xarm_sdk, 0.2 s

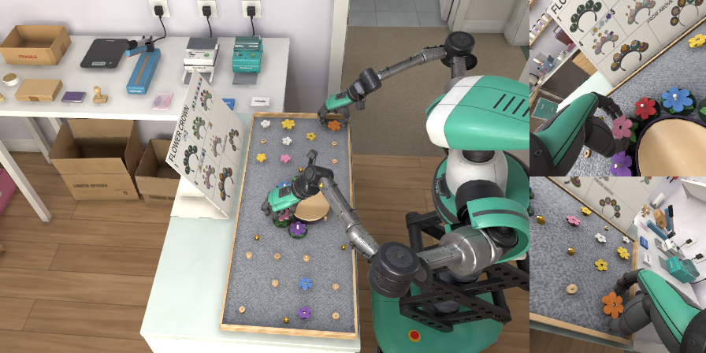R 434 -361 30, 0 1 -100, 99 -16 0, 52, tips 15 13 124, 24 80 125, 7 81 125, -10 40 66, -22 39 59. L 595 60 51, 0 0 -100, -100 -1 0, 39, tips 14 -19 125, 24 -73 125, 7 -73 125, -10 -43 56, -22 -41 51. Base. Camera 515 883 1190, 10 -64 -76, -99 -9 -5
right.set_servo_cartesian([434.4, -360.9, 29.9, -179.9, -0.7, 81.0])
right.set_gripper_position(459)
right.move_thumb(14.5, 13.4, 124.2)
right.move_index(23.7, 80.0, 125.4)
right.move_middle(6.6, 80.5, 125.4)
right.move_ring(-10.3, 39.9, 65.8)
right.move_little(-21.7, 39.2, 59.3)
left.set_servo_cartesian([594.9, 60.5, 50.7, -179.9, 0.1, -89.7])
left.set_gripper_position(343)
left.move_thumb(14.2, -19.2, 124.5)
left.move_index(23.5, -72.5, 125.2)
left.move_middle(6.6, -73.4, 125.0)
left.move_ring(-10.1, -43.2, 55.8)
left.move_little(-21.8, -41.5, 51.0)
base.move(0.0, 0.0, 0.0)

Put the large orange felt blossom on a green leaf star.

right.set_servo_cartesian([434.9, -361.1, 26.6, -179.9, -0.7, 81.0])
right.set_gripper_position(461)
right.move_thumb(14.6, 13.5, 124.3)
right.move_index(23.7, 79.9, 125.4)
right.move_middle(6.6, 80.6, 125.3)
right.move_ring(-10.3, 39.8, 65.9)
right.move_little(-21.5, 38.8, 59.5)
left.set_servo_cartesian([595.4, 60.6, 48.4, -179.9, 0.1, -89.7])
left.set_gripper_position(211)
left.move_thumb(15.7, -32.9, 122.3)
left.move_index(23.2, -67.0, 124.4)
left.move_middle(6.4, -65.7, 123.0)
left.move_ring(-10.2, -43.5, 55.6)
left.move_little(-21.4, -41.5, 51.0)
